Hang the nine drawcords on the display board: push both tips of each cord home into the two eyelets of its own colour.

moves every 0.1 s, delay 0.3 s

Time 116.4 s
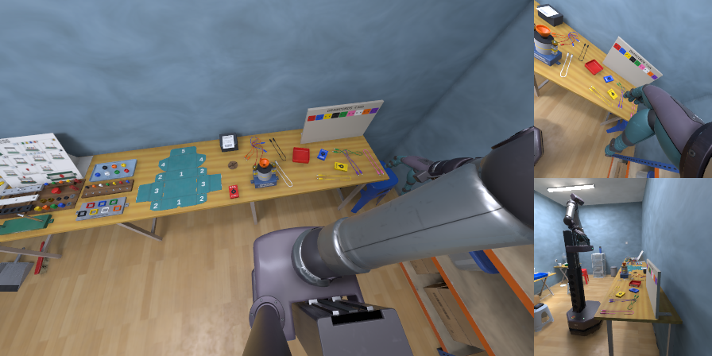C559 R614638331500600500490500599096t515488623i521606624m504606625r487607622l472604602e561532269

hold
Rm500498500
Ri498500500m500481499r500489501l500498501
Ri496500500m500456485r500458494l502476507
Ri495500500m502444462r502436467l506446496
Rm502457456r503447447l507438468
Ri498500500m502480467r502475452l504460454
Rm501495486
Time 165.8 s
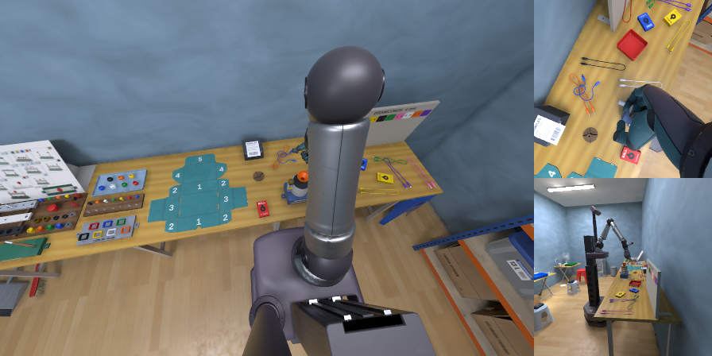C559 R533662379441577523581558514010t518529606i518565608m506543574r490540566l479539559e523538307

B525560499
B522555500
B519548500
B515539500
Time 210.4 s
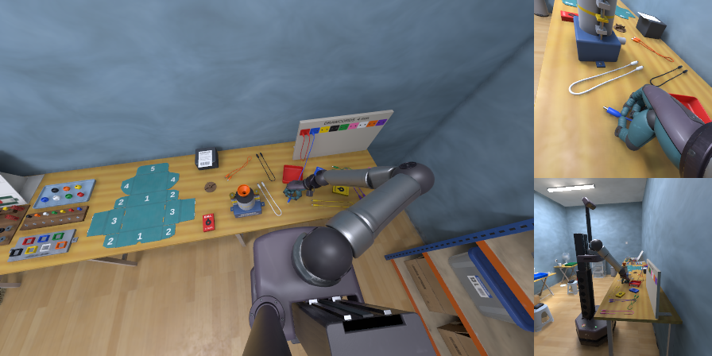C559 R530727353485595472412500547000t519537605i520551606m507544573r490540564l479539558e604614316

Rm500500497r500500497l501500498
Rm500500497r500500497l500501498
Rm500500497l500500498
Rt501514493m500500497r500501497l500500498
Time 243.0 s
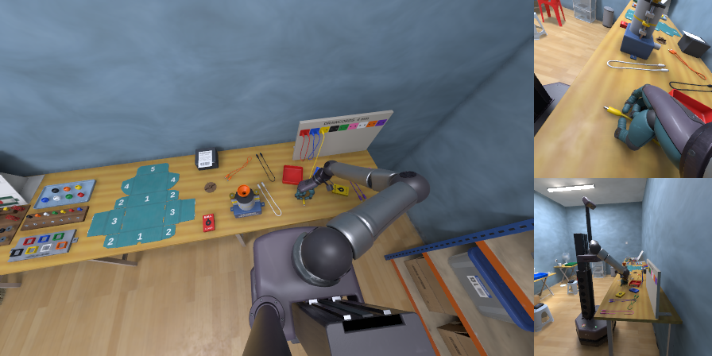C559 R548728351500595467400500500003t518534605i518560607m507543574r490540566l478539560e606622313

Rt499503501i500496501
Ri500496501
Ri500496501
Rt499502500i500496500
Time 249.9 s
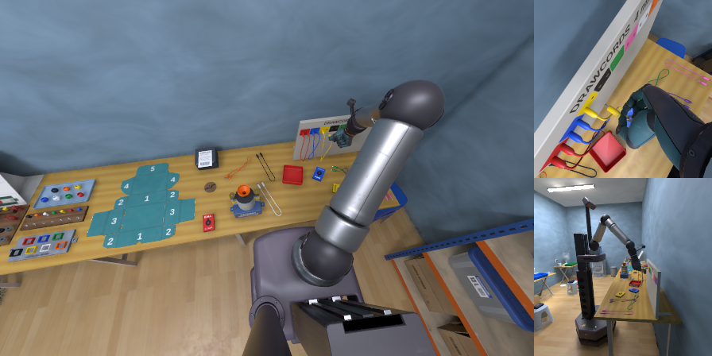C559 R578670406437576518577557528000t518539606i519551608m507546562r490544555l478542550e567557323

hold
hold
hold
hold
hold
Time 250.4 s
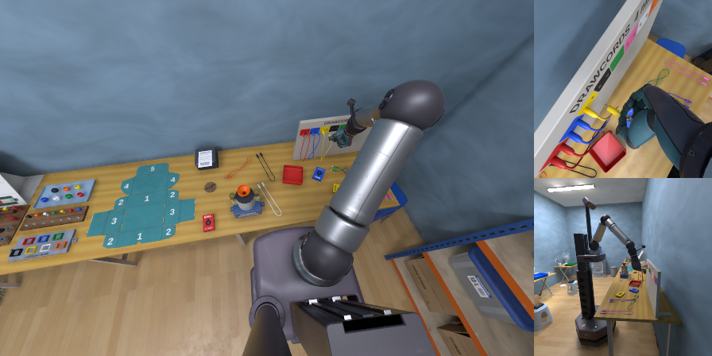C559 R578670406437576518577557528000t518539606i519551608m507546562r490544555l478542550e567557323

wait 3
R500500500
R499500506503499500500
R498500511505499501500
R498500514505499501500
R498500513504499501500
R498499511
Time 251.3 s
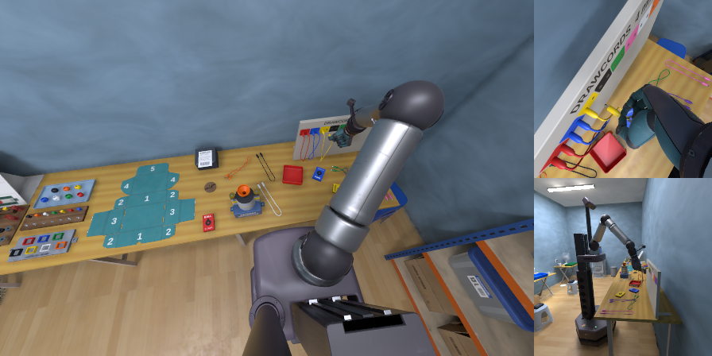C559 R578670407437575519577557530000t518539606i519551608m507546562r490544555l478542550e568558323

R498499509
R498499507
R498499507
R498499507500501500500
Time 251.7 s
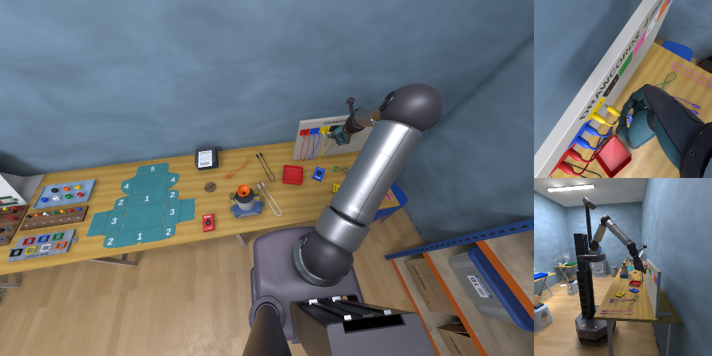C559 R577670412436574521576556533000t518539606i519551608m507546562r490544555l478542550e569560324

R498499508499502500500
R497498509498503499500t502517489i504484489r500499500
R496498510498503499500t502520486i504482486
R496498512498504499500t503523484i505480483
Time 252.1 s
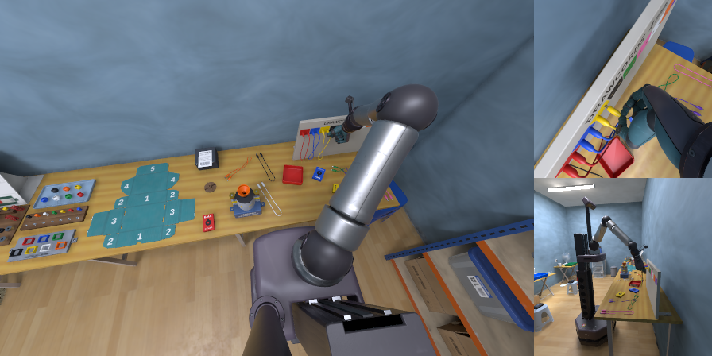C559 R577670414436574521576557531000t518539606i519551608m507546562r490544555l478542550e568561326

R496498512498504499500t504525481i506478481
R496498510498503500500t504527478i506476478
R496498509499501500500t505529475i507474475
R497498506501499500500
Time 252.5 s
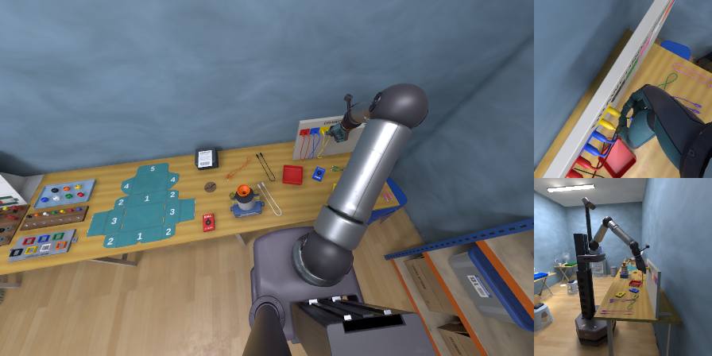C559 R577670417438575521578557527000t518539606i519551607m507546562r490543556l478542551e565562329

R499498502503497500500
hold
hold
Rt505529475
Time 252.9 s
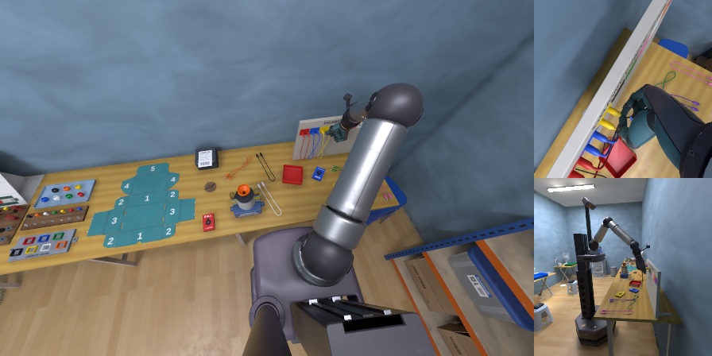C559 R576670416438575521578557528000t518540606i519551607m507546562r490543556l478542551e565562329

hold
hold
Rt505528477i507475477
Rt505526478i506476478m500500501
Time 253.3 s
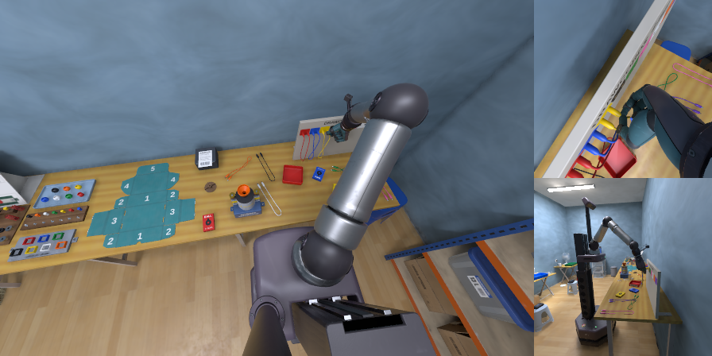C559 R577670416437575521577556529000t518540606i519551607m507546562r490543556l478542551e566562328

R499499502t503520485i504482485m500499503r500499502l501499501
R499499501t501506495i501498495m500497505r500498506l501498505e504501499
R499499500t500492500i499512500m499499507l501497506
R499499499t500489501i498514501m499499509r500499508
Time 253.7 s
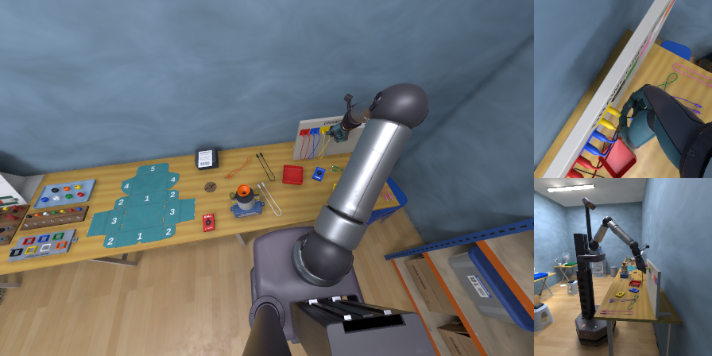C559 R577670416437575521577556529000t518540606i519551607m507545563r490543556l478542551e566562328

R503496498t500487502i498514501
R505493494t500493501i499506501m500500505l500500502
R509488490t500499500i500501500
R512486486i500498500l500500502
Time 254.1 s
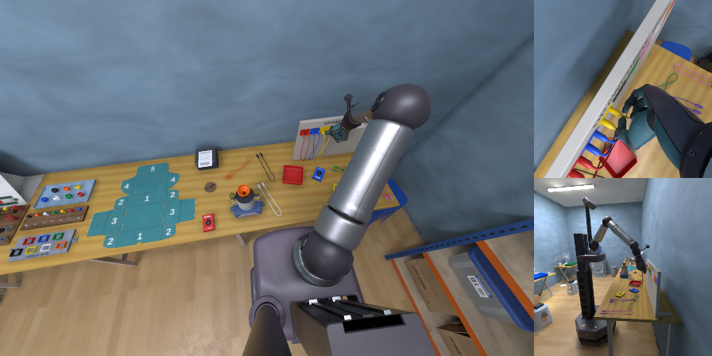C559 R577670416437575521577556529008t518530606i518564608m506543573r490540564l479539557e567562327

R514486475498503500500
R515486463496506499500l501500502
R516488453495508499500
R515489450495509498500
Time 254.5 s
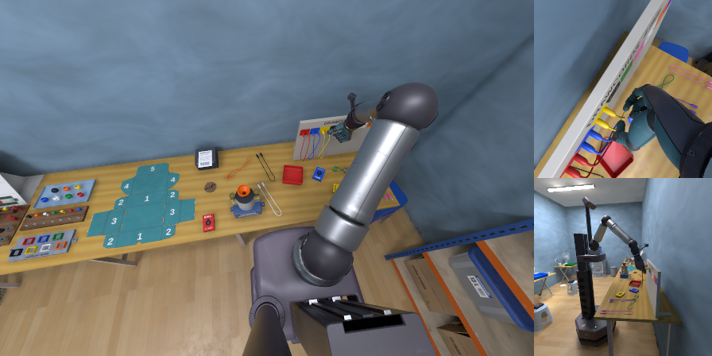C559 R580666412437575521577556529010t518529606i518565608m506543574r490541566l478539559e568559324

R513492455495508499500
R509494464496506499500
R507496476497504500500
R504497485
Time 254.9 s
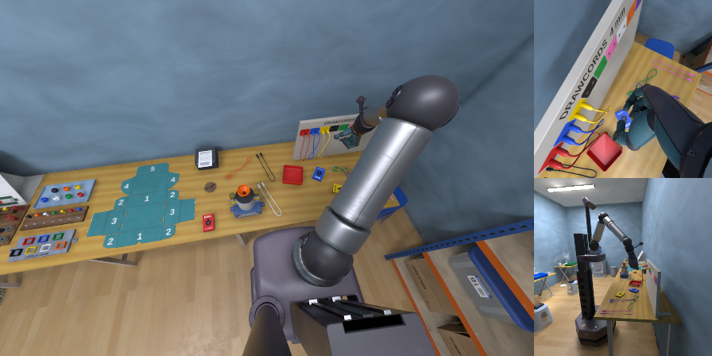C559 R585663398441577523580556518010t518529606i518565608m506543574r490541566l479539560e565551317

R502498492499501500500
hold
hold
hold
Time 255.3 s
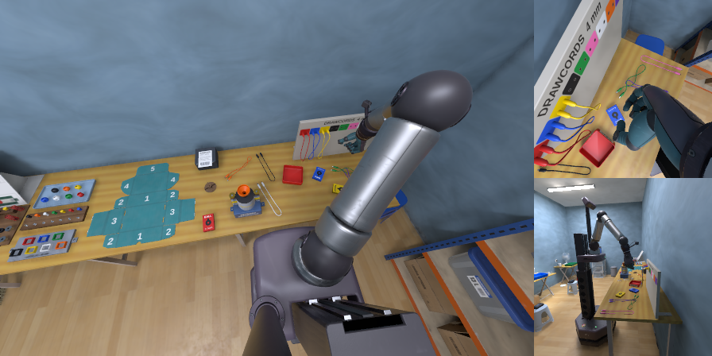C559 R587662392442578523581557514010t518529606i518565608m506543574r490541566l479539560e565548314

R486504500499498497500
R471509502498496493500
R451516504496493487500
R437520504495491484500
R430523504497493485500
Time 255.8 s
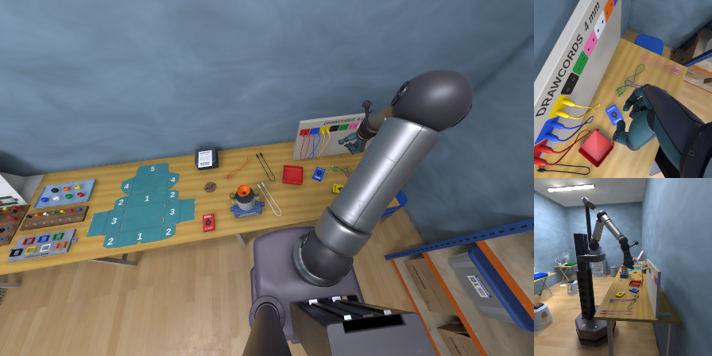C559 R585663392442579522582556514010t518529606i518565608m506543574r490541566l479539560e562548315

R428523504500496490500
R428524504502499495500
R428524505503501497500
R428524507503500496500
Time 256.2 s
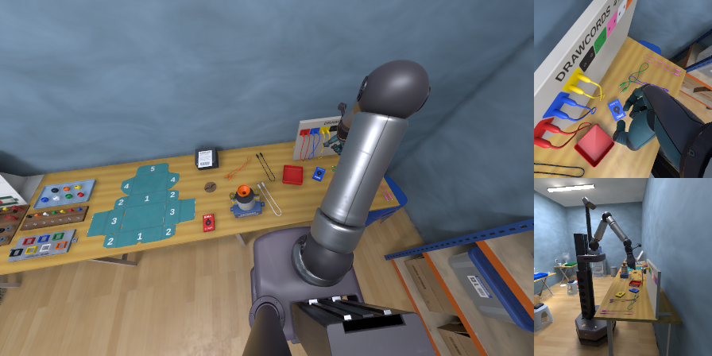C559 R564671393455588514588543519010t518529606i518565608m506543574r490541566l479539560e543548322

R428524510504498494500
R428524512504496492500
R429523515505494490500e421531504
R429523518505494489500e419536499
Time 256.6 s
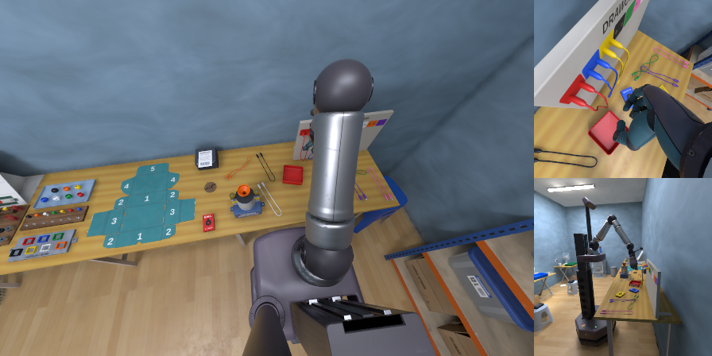C559 R545677395458589517590539520010t518529606i518565608m506543574r490541566l479539560e523552327

R429523520505493488500e421542495
R430524522505493488500
R432526523506493488500
R436532523507492488500
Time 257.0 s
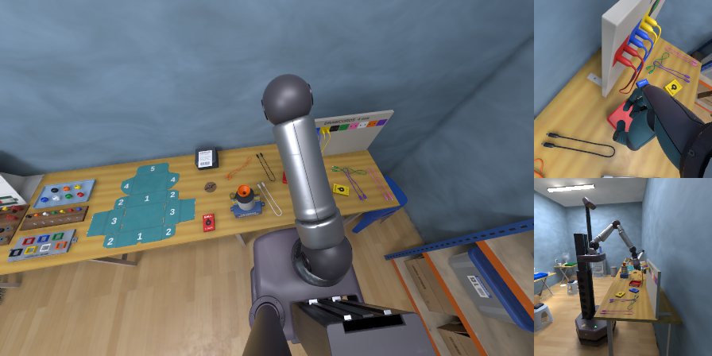C559 R520686401468593519592527528010t518529606i518565608m506543574r490541566l479539560e499562327

R441539522509492488500
R450547519509491489500
R461551515508492490500
R475547509506494493500
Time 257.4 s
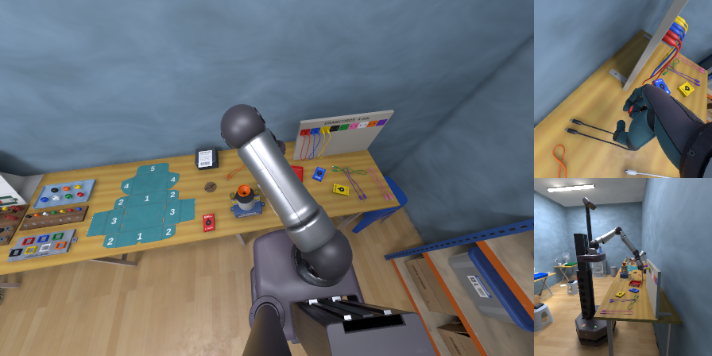C559 R502694408477595522592514536010t518529606i518565608m506543574r490541566l479539560e478580324

R487538504
R496523501
R500511500
hold
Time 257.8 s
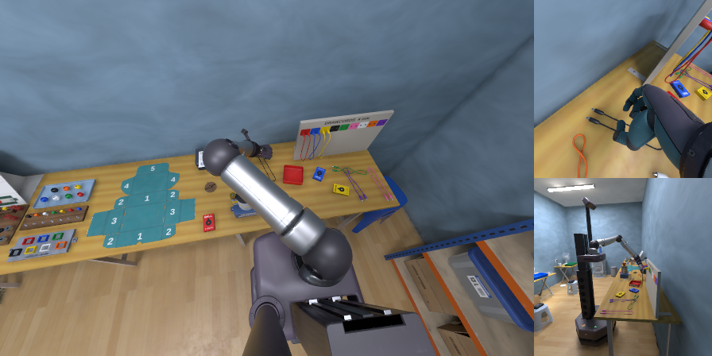C559 R490710413485595528590501544010t518529606i518565608m506543574r490541566l479539560e467601321

hold
hold
hold
hold
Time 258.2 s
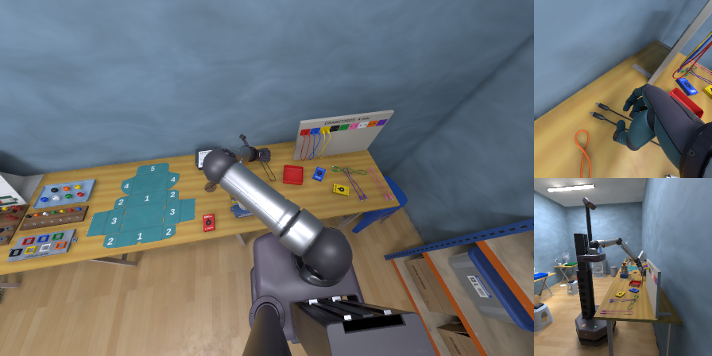C559 R489714413486595529590500544010t518529606i518565608m506543574r490541566l479539560e466604321

hold
R502499499
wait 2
R495503512
R488508526500501500500
R480515541
R476519548
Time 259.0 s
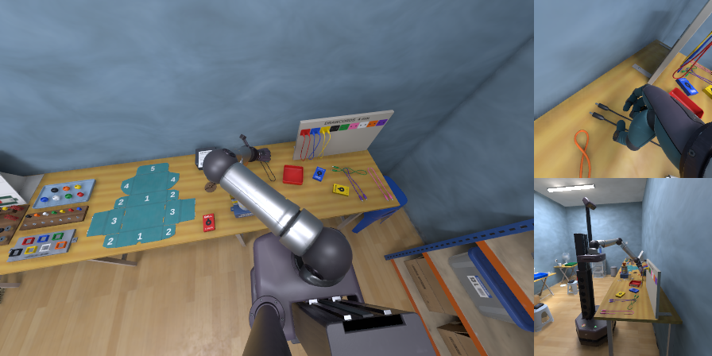C559 R489714414486595529590500544010t518529606i518565608m506543574r490541566l479539560e467604321

R478524543
R483527533
R490525519
R495520508
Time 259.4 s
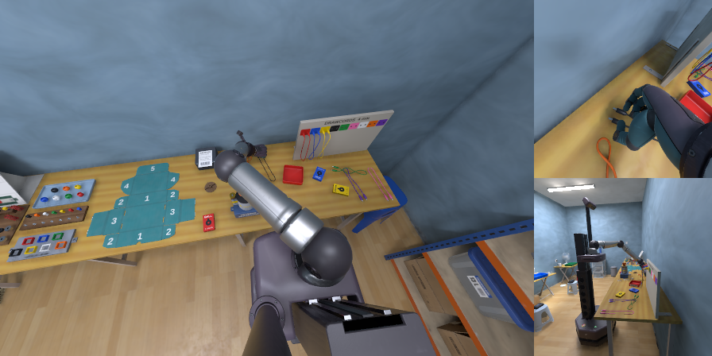C559 R483720428486595529590500543010t518529606i518565608m506543574r490541566l479539560e473616329

R501512498
R505505490
R509504483500501501500
R512503478r500500501
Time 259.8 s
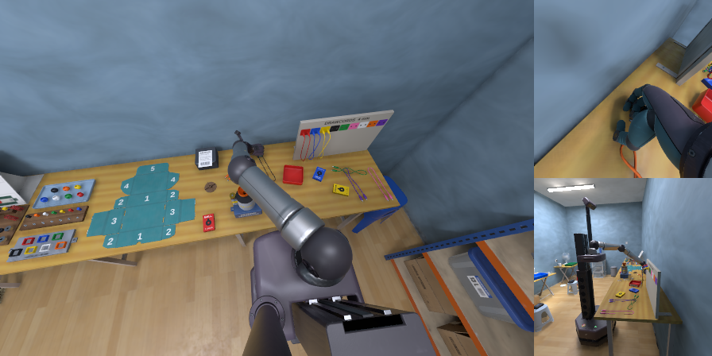C559 R480726432486595529590500543010t518529606i518565608m506543574r490541566l479539560e478627333

R513503475e486485490
R513502475e487484490
R512502477
R510502480
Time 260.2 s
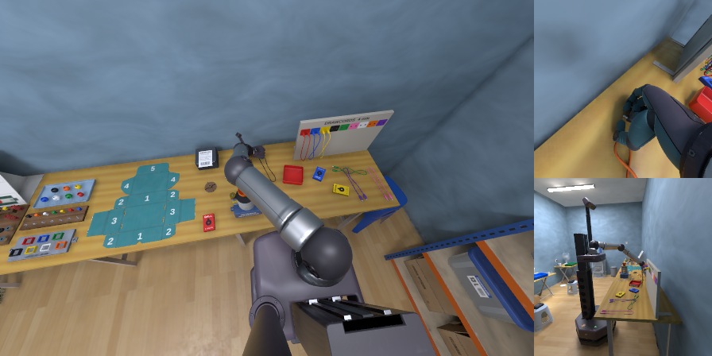C559 R482727427487595529590500543009t518529606i518564607m506543574r490540566l479539560e474623330

R507503485
R505504489
hold
R503504495500500501500t500505500i501495501
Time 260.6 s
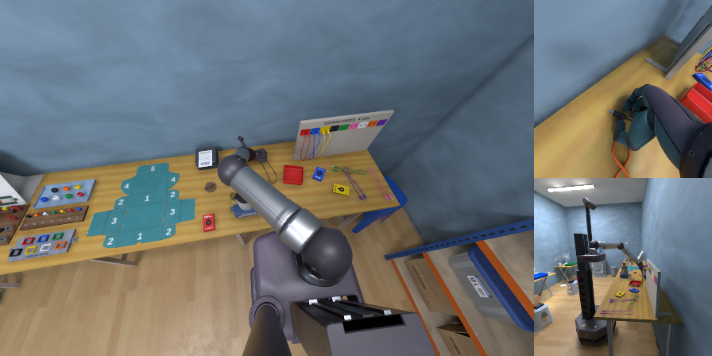C559 R485727422487595529590500543009t518529606i518564607m506543574r490540566l479539560e471619327

hold
Ri500495500
Ri500494500
Ri500494500
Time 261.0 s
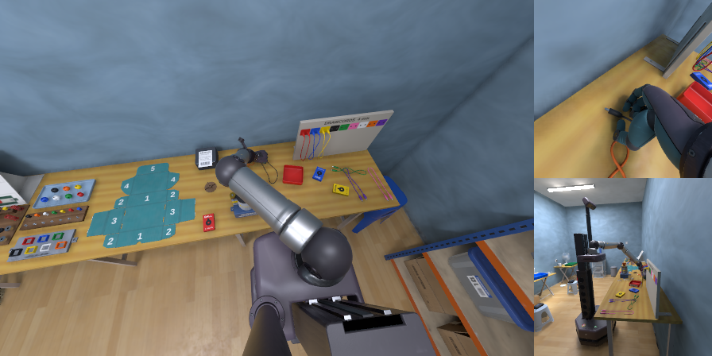C559 R486727421487595529590499543005t518532606i518561608m506543574r490540566l479539560e470618327

Rt500502500
Rt500503500i501494499
Ri501495499
Rt500503500i501495499
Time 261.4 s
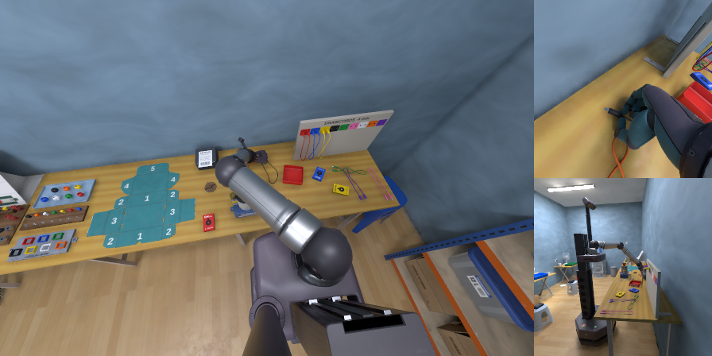C559 R486727421487595529590499543000t518535606i519555608m506543574r490540566l479539560e470618327

Rt500502498i501497498l500500499
Rt501508495i502491494m500500497r500500497l500500498
Rt502514491i503486490l500500497
Rt501516491i503486490m500500497
